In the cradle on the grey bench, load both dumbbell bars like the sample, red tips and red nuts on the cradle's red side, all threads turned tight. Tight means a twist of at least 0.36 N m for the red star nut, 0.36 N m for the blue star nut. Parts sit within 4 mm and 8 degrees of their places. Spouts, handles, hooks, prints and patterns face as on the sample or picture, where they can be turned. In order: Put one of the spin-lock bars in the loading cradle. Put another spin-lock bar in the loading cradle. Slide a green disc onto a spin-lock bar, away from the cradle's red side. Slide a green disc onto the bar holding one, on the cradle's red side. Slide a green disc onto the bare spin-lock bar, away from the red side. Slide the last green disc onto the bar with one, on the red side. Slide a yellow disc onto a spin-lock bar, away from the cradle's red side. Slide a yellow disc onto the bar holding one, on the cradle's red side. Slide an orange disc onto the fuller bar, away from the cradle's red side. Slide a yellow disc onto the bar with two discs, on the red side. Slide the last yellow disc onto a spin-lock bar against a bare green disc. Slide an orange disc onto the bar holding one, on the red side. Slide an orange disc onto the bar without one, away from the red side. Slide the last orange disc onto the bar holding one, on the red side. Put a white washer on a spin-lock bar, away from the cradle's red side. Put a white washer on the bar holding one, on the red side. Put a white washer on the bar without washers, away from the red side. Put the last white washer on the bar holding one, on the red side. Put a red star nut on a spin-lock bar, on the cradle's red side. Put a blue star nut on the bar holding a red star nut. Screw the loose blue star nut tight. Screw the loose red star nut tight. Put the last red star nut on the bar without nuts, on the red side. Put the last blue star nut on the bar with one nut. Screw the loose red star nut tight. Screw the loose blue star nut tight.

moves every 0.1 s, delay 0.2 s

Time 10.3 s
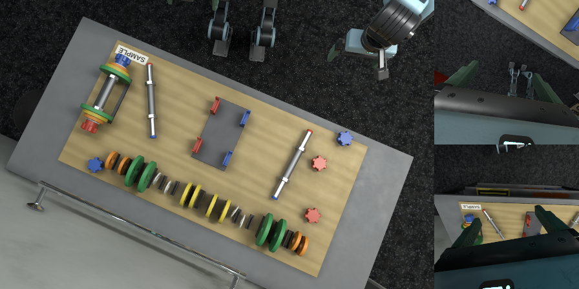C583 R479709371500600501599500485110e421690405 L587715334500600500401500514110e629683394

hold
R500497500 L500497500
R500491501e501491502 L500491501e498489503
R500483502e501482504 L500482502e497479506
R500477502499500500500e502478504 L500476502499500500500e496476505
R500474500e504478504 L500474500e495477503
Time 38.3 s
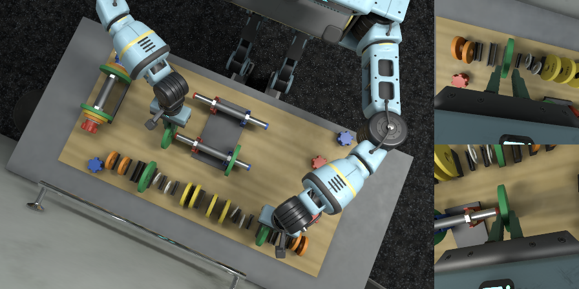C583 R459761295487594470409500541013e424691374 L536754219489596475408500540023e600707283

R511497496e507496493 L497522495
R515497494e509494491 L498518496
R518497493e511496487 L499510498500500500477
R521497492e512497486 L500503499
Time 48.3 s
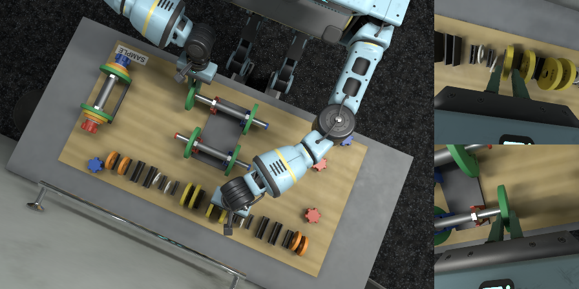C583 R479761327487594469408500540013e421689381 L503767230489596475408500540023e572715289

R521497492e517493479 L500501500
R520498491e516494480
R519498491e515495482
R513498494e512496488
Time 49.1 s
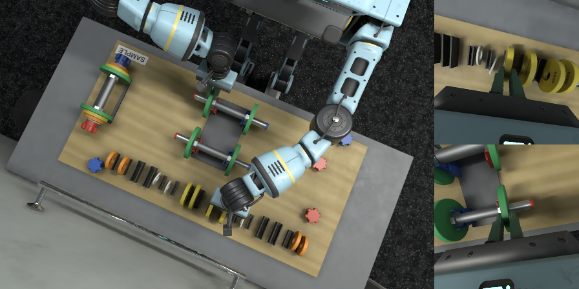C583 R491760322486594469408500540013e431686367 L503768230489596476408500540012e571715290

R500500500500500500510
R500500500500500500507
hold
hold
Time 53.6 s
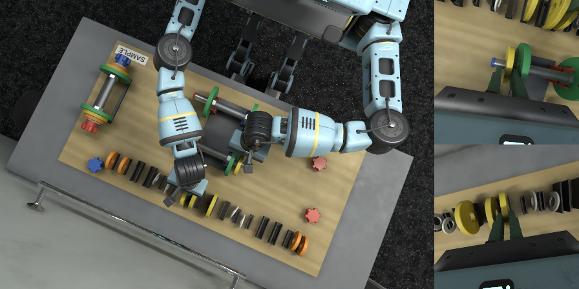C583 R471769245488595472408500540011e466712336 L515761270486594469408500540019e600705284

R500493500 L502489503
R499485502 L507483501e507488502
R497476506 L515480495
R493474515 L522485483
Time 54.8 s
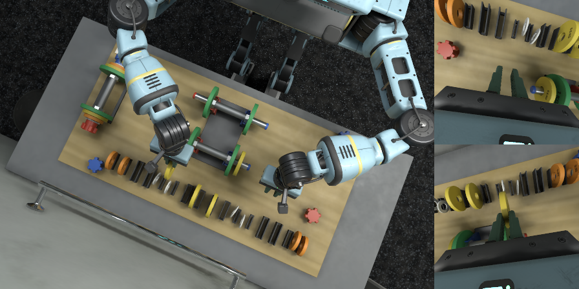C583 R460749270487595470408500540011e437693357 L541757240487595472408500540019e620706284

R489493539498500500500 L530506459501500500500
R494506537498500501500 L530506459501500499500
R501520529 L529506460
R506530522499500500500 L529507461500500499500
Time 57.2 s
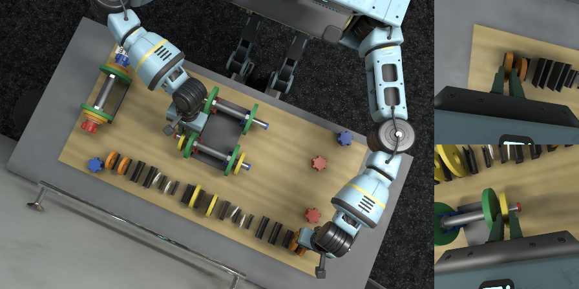C583 R471762290485593467408500540011e429695365 L567773202489596475408500540011e611718282

hold
hold
R500500500500500500510
R500500500500500500507
L500500500
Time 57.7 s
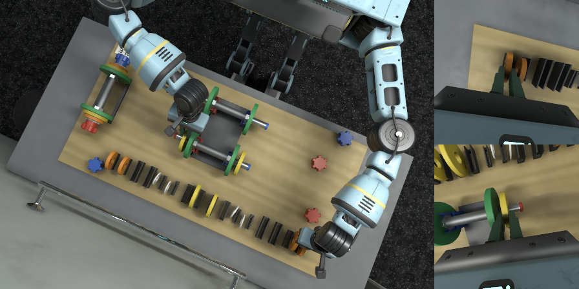C583 R471762290486593467408500540012e429695365 L567773202489596475408500540011e612718282

hold
R500498501 L500496500
R501494503 L500488500
R502487505 L502476505
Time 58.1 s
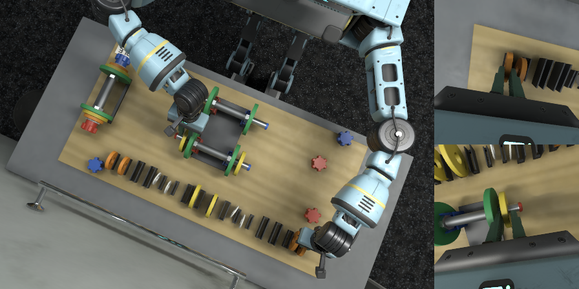C583 R471762290485593467408500540018e429695365 L567773202489596475408500540011e611718282

R502479507 L507468515499500500500
R499476499e502487505 L505467527499500501500
R493480484 L497472538499500501500
R492489470501500500503 L485482543499500501500e526487508
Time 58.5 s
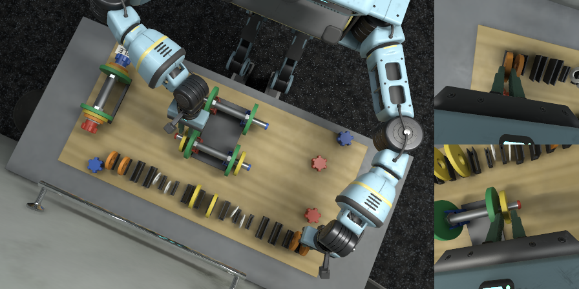C583 R471755292486593467408500540018e429691367 L568762206489596474408500540011e621712284

R497498464 L473491542499500501500e512490504
R503504462 L466498541e500494501
R508507462500500499500 L462500540499500501500e493495499
R511509463 L462502539e488495498
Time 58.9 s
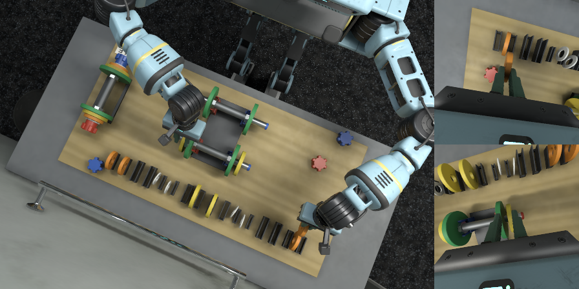C583 R470751278486594468408500540021e436692358 L560755224488595472408500540011e628707286

R512509464500500500500 L463500539
R512511465 L464503540499501501500
R513511465500500500500 L465506541
R512510466 L467508541499500501500e478498497
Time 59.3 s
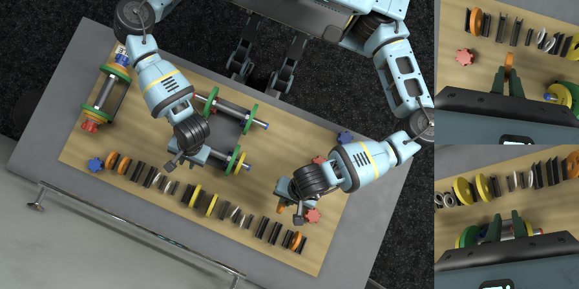C583 R474755262487594469408500540021e449698346 L544756241488595471408500539011e622706285

R511510469500500500500 L471511541e479497498
R508509477 L477513534e481501498
R504509487 L484511523499500500500e485501499
R500506493 L491506512
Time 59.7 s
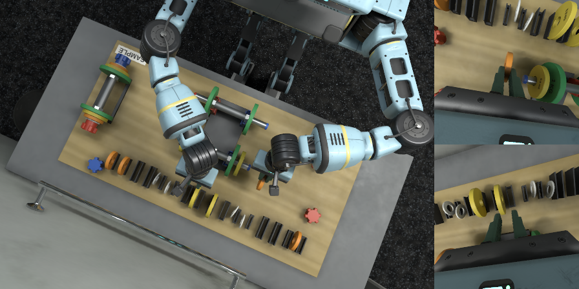C583 R479760248487595470408500540021e464705337 L530761259487594469408500540011e613706283

L497502505
hold
hold
L500500500
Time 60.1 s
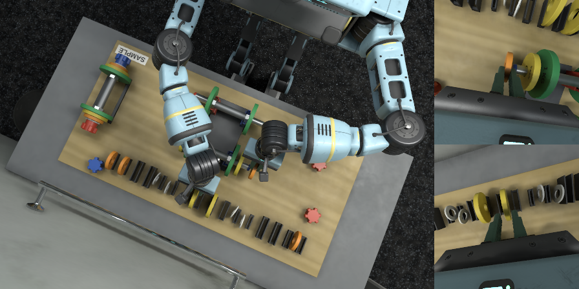C583 R480762246487594469408500540021e466707336 L526763264487594469408501539011e610706283

R500502500 L499500500
R499506498 L497500501
R499511496500499500500 L495500502
R498515495 L493500503
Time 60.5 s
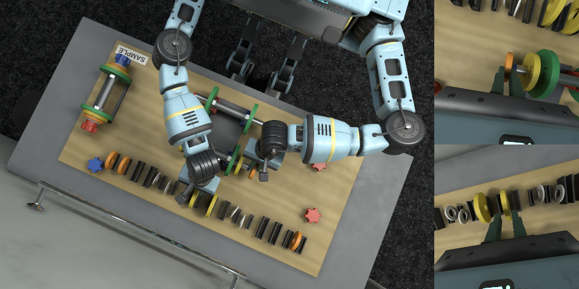C583 R480763245487594469408500540021e466708336 L526764264487594469408500540011e610706283

R498514495 L491499504501500501500
R499511497 L489499505
R499506498500500500478 L488500506500501500500
L489499505
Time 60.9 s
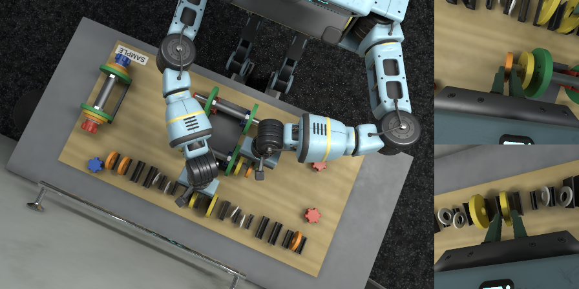C583 R479769243487594469408500539021e468712335 L522764266486594470408499539011e606706283

L491499504
L493500503
R500500500 L496500502
hold
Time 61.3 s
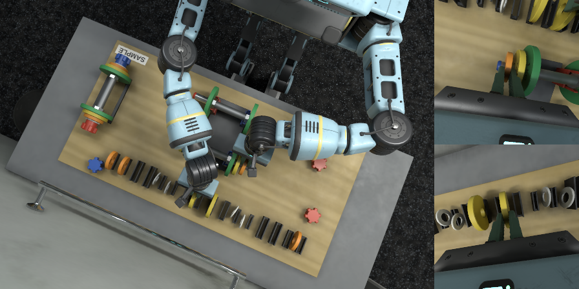C583 R479770243487594469408500539011e469713335 L518764267487594469408500540011e602706283

hold
hold
L500500500500500500510
L500500500500500500507
hold
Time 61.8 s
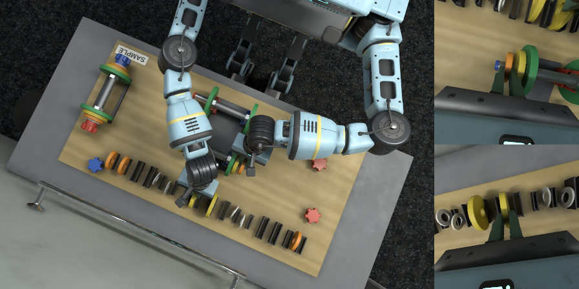C583 R479770243487594469408500539011e469713335 L518764267487594469408500540014e602706283

hold
R500496500 L500499501
R500489500 L501495502
R497478503 L502489504
R491469508 L503482506
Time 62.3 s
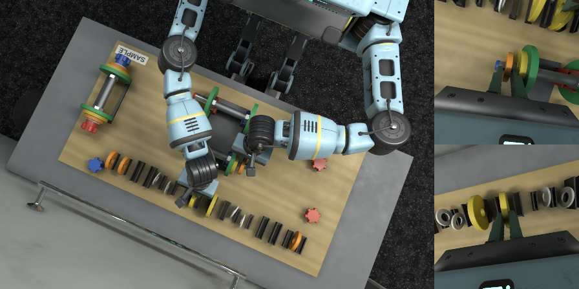C583 R479768243487594470408500539011e469712335 L518763268487594469408500540018e602706283

R482464514 L501479500
R475464520 L496480488e496490502
R471466524 L489486479501500500504e489493502
R471467527499500500500 L484492474
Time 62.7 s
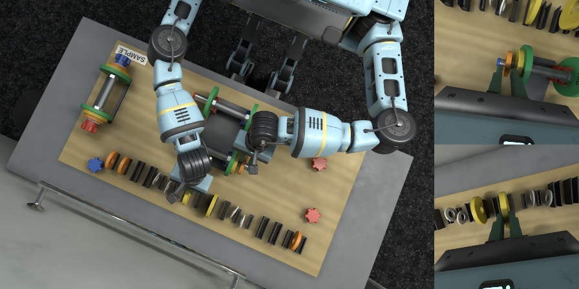C583 R472754249487594469408500539011e459702340 L518754267486594469408500540018e602702284

R475474532 L482500473501500499500
R480475537499501501500 L479501473
R487485544 L478505474
R494495548e467487537 L477507475500500500500
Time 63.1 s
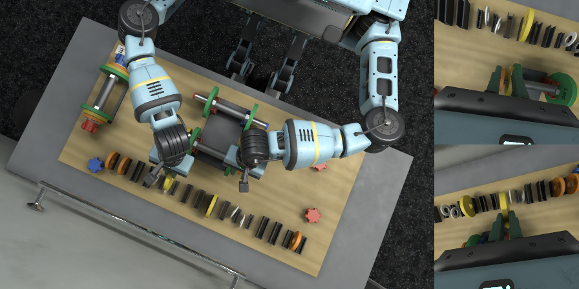C583 R460742263486594468408500540011e442693353 L510753255487595471408500540022e593703285

R501503550e470491537 L477508476
R506507550499500500500e474495534 L477508476500500500500
R508510549e477499532 L478507478
R508511548e481499530 L481508481500500500500
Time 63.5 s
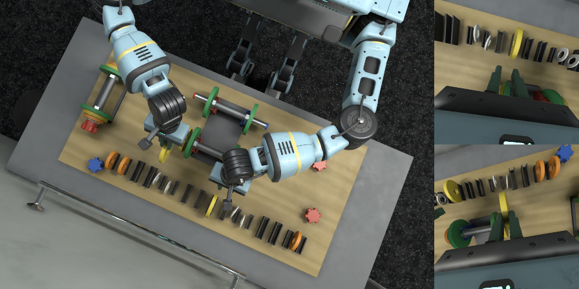C583 R460742285486594468408500540011e429689369 L500756244487595472408500540022e578707288

R509512548 L487508486
R511513548 L493507492
R513516546 L497505497
R515519544500500500500e490505518 L499502499
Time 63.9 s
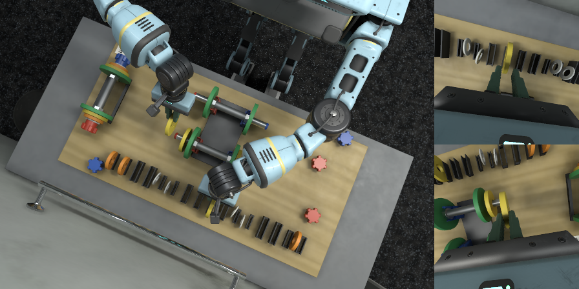C583 R463748306486593467408500540011e420690381 L494760237487595473408499540022e567711292

R516522541e493504513
R518524537499500500500e496506506
R517522529e499504500
R512516517
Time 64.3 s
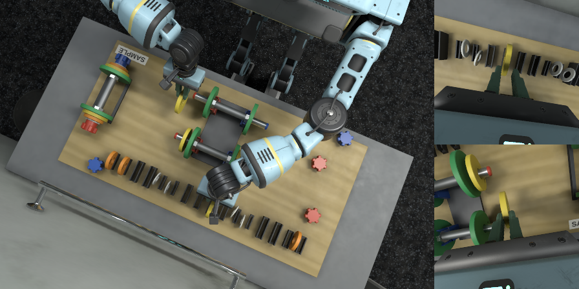C583 R470757324486593466408500540011e417693387 L493760237487595472408499540022e566712293

R507508507
R503503503
hold
hold
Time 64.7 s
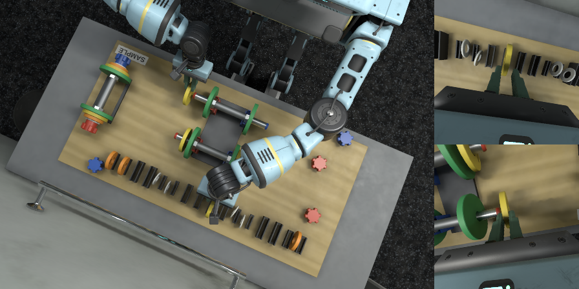C583 R474762329486593467408500540011e417694386 L493760237487595472408499540022e566712293

R503499499 L500503499
R506499497 L500508498
R508498496500500501500 L499513497
R509498496 L498516496
R513499495 L498513496
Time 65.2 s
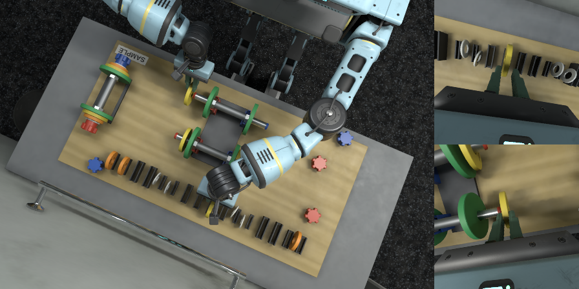C583 R475762329486593467408500540011e419693383 L493763237487595472408499540022e565714293

R516499494 L499509497500500499478
R518499493
R517499493 L500501500
R512499494
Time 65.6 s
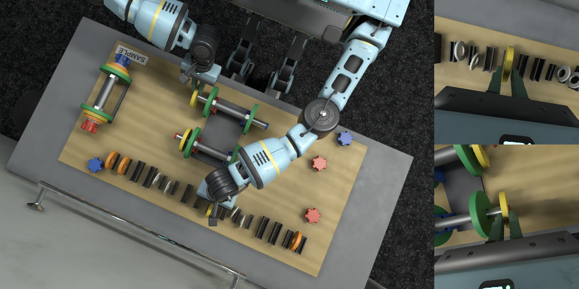C583 R481762326485593467408499540011e423692375 L493768235488595473408500540012e562716294

R506499497
R502499499
hold
hold
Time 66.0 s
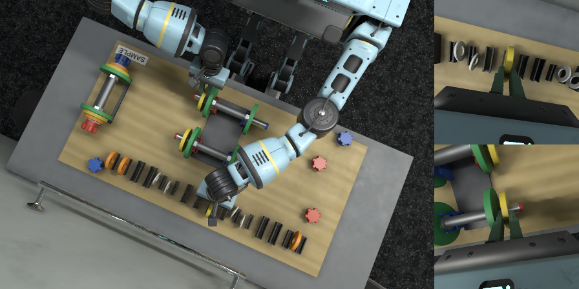C583 R486762324485593467408499540011e426691371 L493768235488595472408500540012e563716294

R500499500500500500510
R500499500500500500507
hold
hold
R501497501e501495502 L500497500
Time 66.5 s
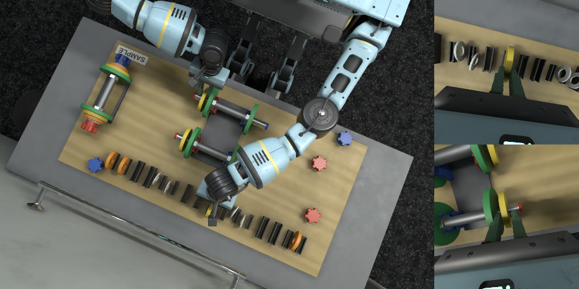C583 R486762324485593467408500540019e426691372 L493768235488595472408500540012e563716294

R502491504e500491505 L500490500
R498483503e498490510 L505480500
R490478500 L514471501499500501500
R479484493501500499500 L527468503
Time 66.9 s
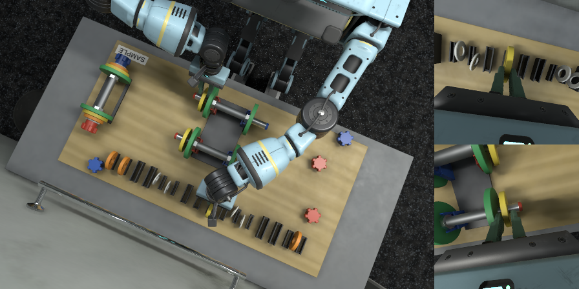C583 R486759325485593467408499540018e426688374 L493765235488596473408500540012e563714294

R469496482 L539470504498499499500
R462504475501501500503 L538475514
R458506474502501500500e490512511 L536479524e553478489
R458506474e492510509 L533481533499500501500e548478494
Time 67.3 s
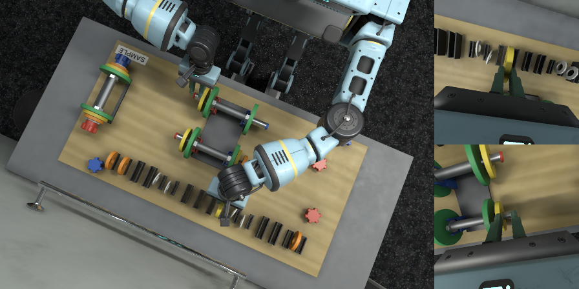C583 R475754319486594468408500540018e420692381 L505753238488595471408500540012e584707286

R459505474501500500500e494511506 L531484538e544483496
R459506473501500499500e495510502 L529487540e538488500
R458506472501500499500 L527487541499500500500e533490501
R458506473501500500500 L526488542e532490503
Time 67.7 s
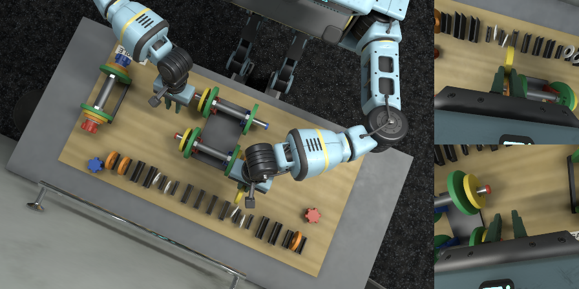C583 R457757307487595470409500540021e417696384 L519746252487594470408500540012e603699285

R459505473501500500500 L527490543e529491504
R460505473501500500500 L526494543499500501500e527491505
R459505472501500500500 L525501543
R459506473501500500500 L522511543
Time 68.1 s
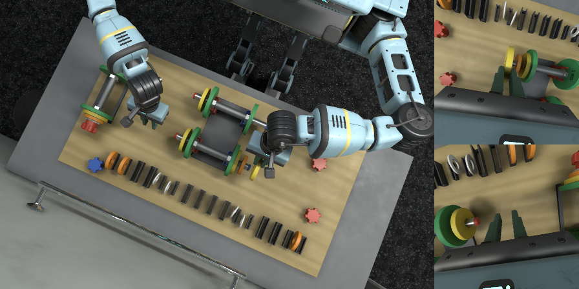C583 R438760295488595472409500540021e417700380 L530742270487594469408500540012e616695286

R459506473501500500500 L519521540499500500500
R461505473501500500500 L515528536
R463505474501500500500 L513532533499500501500e502509498
R469506479501500500500 L509528527e497508498
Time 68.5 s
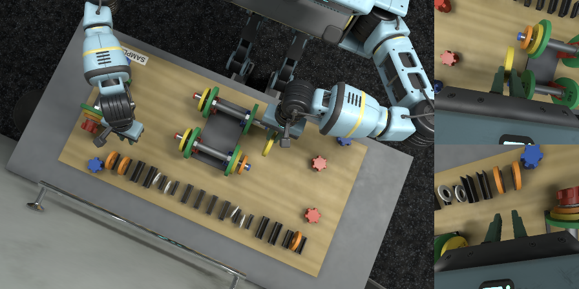C583 R420763282489596475409500540021e421705371 L539749288486593467408501540012e621698286

R481507486 L504520518e495507497
R491506491 L501511510e495505498
R497503496 L500504504e499501499
hold
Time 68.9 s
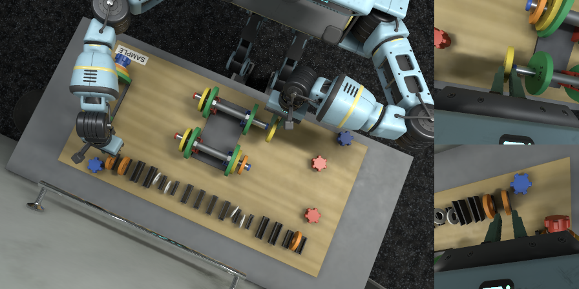C583 R409765274489596476408500540021e426709363 L542760298485593466408500540012e620701285

R500499500
hold
R500502500 L499499501
R500505499 L497499502
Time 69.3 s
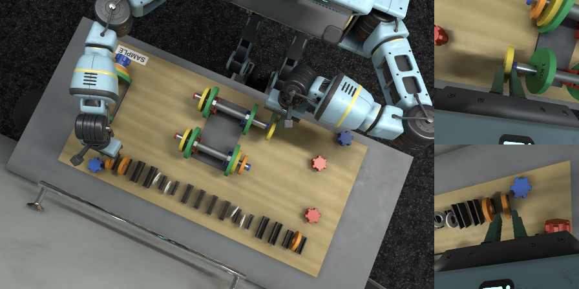C583 R408766274489596476408500540021e426709363 L542761299485593466408500540012e620701285

R499510497500499499500 L495499503
R498516495 L493499503
R498518495500500500500 L490499504
R498513497 L486498506
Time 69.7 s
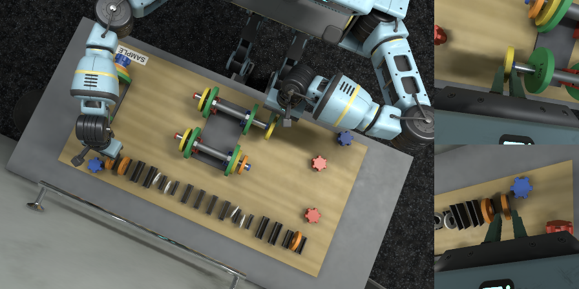C583 R408769273490596476408501540021e427712361 L540761300485593466408500540012e617701285

R499507499500500500478 L483498508
L482499509
L485499507
L491499504
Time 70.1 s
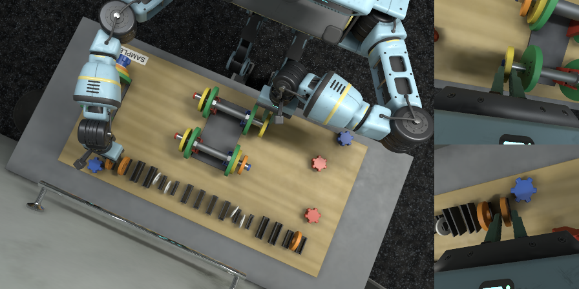C583 R407774272490597476408501540011e428714360 L534761302486593466408500540012e608700284

L496499502
hold
hold
L500498500
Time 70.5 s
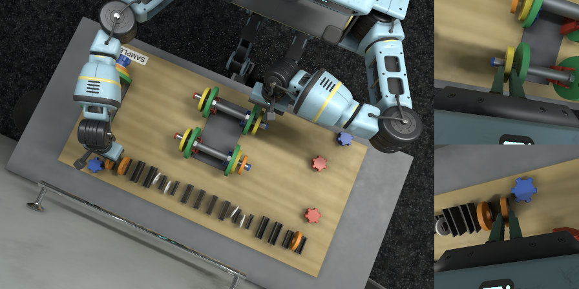C583 R407774272490597476408500540011e428714360 L530761304486593466408500540012e605700284

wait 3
L500500500499500500510
L500500500499500500507
L500500501500500500500
hold
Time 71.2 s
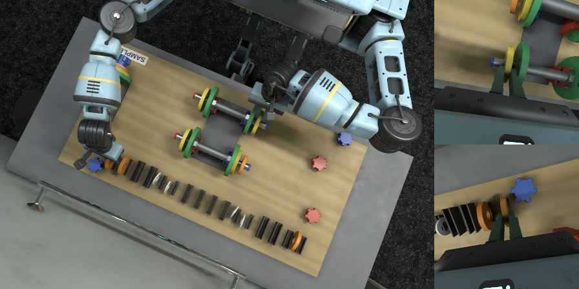C583 R407774272490596476408501540010e428714360 L530761304485593466408500540015e604700284

R500498500 L501497502
R500495500 L503489504e502490503
R501489500 L506483500
R501482502 L510481489
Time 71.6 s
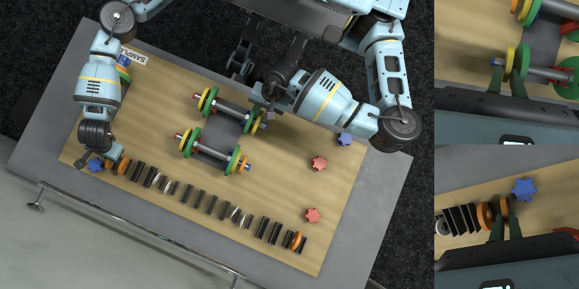C583 R407774272490597476408501540010e428714360 L530760304485593466408500540019e605698285

R503479507 L513486474501501499503
R507482515499500501500 L515496460502501499500
R513487521 L515504452
R520491523499500500500e484486527 L515506449501501500500e530512502
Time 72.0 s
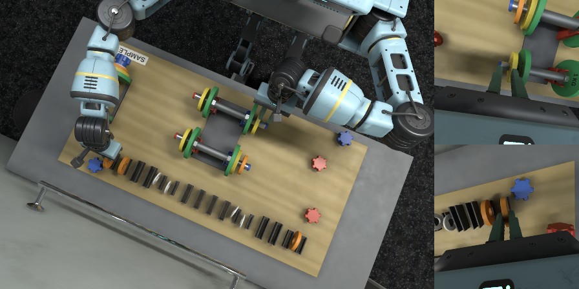C583 R408767274490596475408500540010e425709365 L535753297486593467409500541022e616698286

R526495520499500500500e488488523 L516505449501501499500e526509503
R530497516499500500500e492491516 L516505450501501499500e520510503
R532499513499500500500 L515506449501501499500e517510502
R532499510 L515506449501501499500e511510501
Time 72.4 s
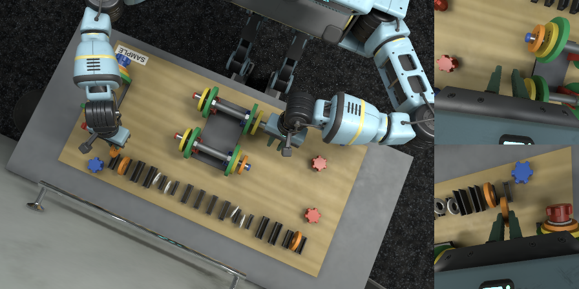C583 R418764283489596473408500540010e419704375 L542755274486594470409500542022e628703287

R533500508499500500500 L515505450e508507501
R533501508 L515506449501501500500e504507500
R533500508499500501500 L515505449e498507498
R534500508 L515505449501501499500e494507497
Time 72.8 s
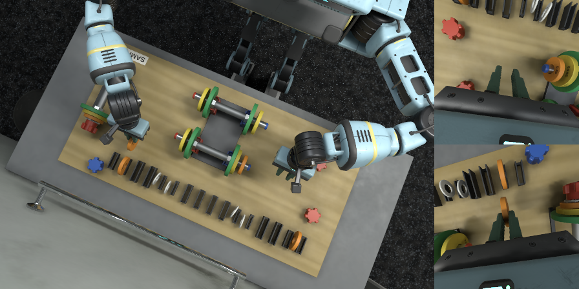C583 R432764288488595472408500540010e419702377 L549758252487595472410500543022e631707287

R533500508499500500500 L514505450e489505496
R533501508 L513505450501501499500
R531501507499500500500 L514506451
R527501506 L514506453500501500500
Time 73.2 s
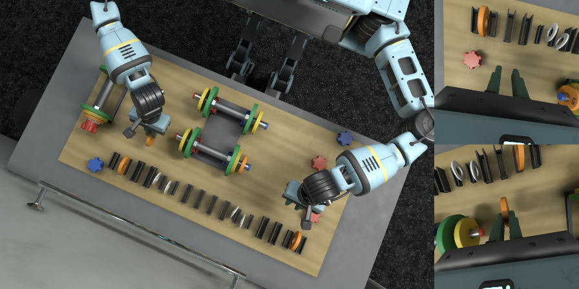C583 R447764292487595471408500540010e420699375 L556760229487596474410500545022e626710285

R521501504 L511506460500501500500
R514502502 L505507473500501499500
R507503501 L501507486
R502501500
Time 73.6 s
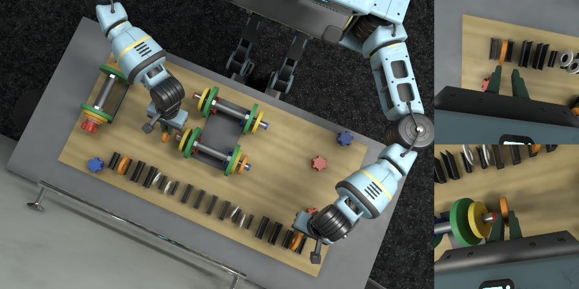C583 R458764294487595470408500540010e422699373 L562763210487596476411499546022e617713283

hold
L500500500
hold
hold
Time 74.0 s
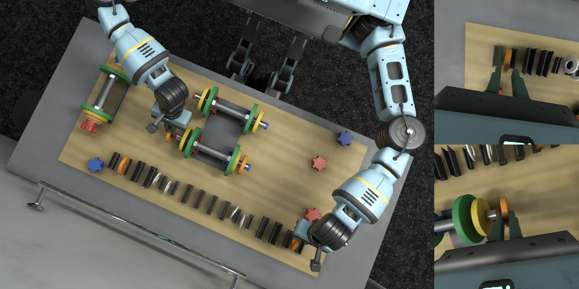C583 R459765294487595470408500540010e422699372 L562764208488596476411500546022e616714283

R502499499499500501500 L499503499
R505499498 L498508498501500501500
R508499497 L497514496
R509499496 L498518495500500500500
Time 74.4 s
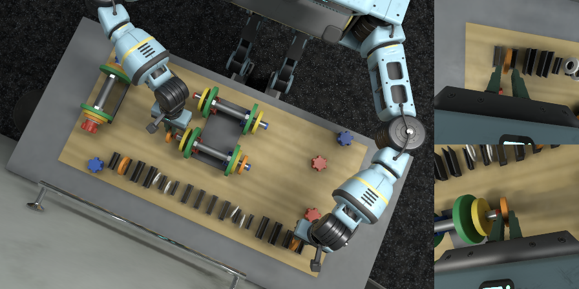C583 R459765294487594469408500540010e423699371 L562766208487596476411500546022e615715282

R510500495 L498515497
R511500495 L499509498500500500478
R511499495 L499504499
R511499495
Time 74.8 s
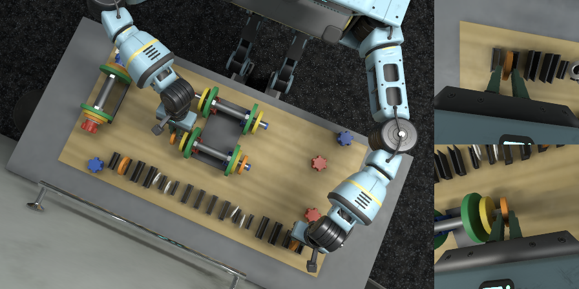C583 R464765292486594470408500540010e425699368 L561772206487596477411499546021e612718282

R508499496
R505499498e504495497
R503500499
hold
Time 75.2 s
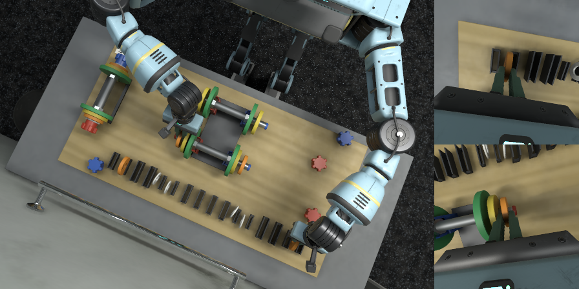C583 R468765290486594470408500540010e428698365 L561773206487596477411499546011e612718282

hold
hold
R500500500500500499510
R500500500500500500507
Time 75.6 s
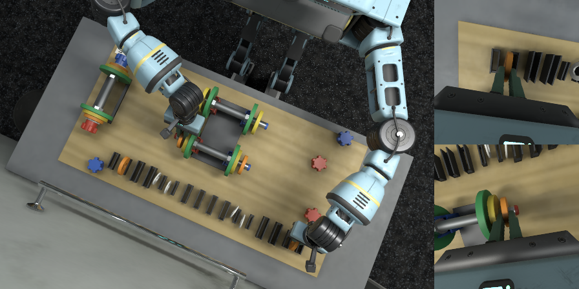C583 R468765290486594469408500540010e428697365 L561773206487596477411500546011e612718282

hold
R500500500500500500500
R501498500 L500496500
R501494502 L500488500
